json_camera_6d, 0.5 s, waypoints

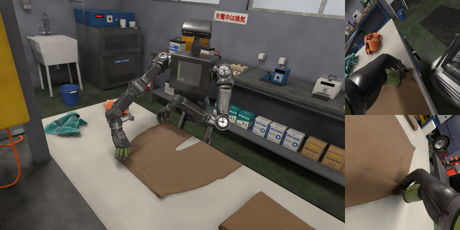R -261 214 1107, -20 91 36, 66 39 -64, 1, tips 16 43 122, 21 59 125, 4 59 125, -13 54 122, -28 56 109. L -53 46 1455, -7 88 47, 75 36 -56, 0, tips 16 -46 121, 25 -57 125, 3 -57 124, -12 -55 122, -28 -56 109. Base. Camera 1549, 8 -88 -47
{"right": {"position": [-0.261, 0.214, 1.107], "rotation": [0.722, -0.108, 0.683, 0.662, 0.394, -0.637], "gripper": 0.001, "thumb": [0.016, 0.043, 0.122], "index": [0.021, 0.059, 0.125], "middle": [0.004, 0.059, 0.125], "ring": [-0.013, 0.054, 0.122], "little": [-0.028, 0.056, 0.109]}, "left": {"position": [-0.053, 0.046, 1.455], "rotation": [0.662, -0.314, 0.681, 0.747, 0.357, -0.561], "gripper": 0.000, "thumb": [0.016, -0.046, 0.121], "index": [0.025, -0.057, 0.125], "middle": [0.003, -0.057, 0.124], "ring": [-0.012, -0.055, 0.122], "little": [-0.028, -0.056, 0.109]}, "base": [0.000, 0.000, 0.000]}

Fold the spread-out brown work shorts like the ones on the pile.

{"right": {"position": [-0.259, 0.215, 1.109], "rotation": [0.720, -0.101, 0.687, 0.662, 0.399, -0.635], "gripper": 0.000, "thumb": [0.021, 0.078, 0.100], "index": [0.019, 0.034, 0.114], "middle": [0.004, 0.047, 0.120], "ring": [-0.013, 0.054, 0.122], "little": [-0.027, 0.056, 0.109]}, "left": {"position": [-0.049, 0.043, 1.450], "rotation": [0.663, -0.312, 0.681, 0.746, 0.352, -0.565], "gripper": 0.000, "thumb": [0.021, -0.079, 0.100], "index": [0.020, -0.034, 0.114], "middle": [0.004, -0.046, 0.119], "ring": [-0.012, -0.052, 0.121], "little": [-0.028, -0.055, 0.109]}, "base": [0.000, 0.000, 0.000]}
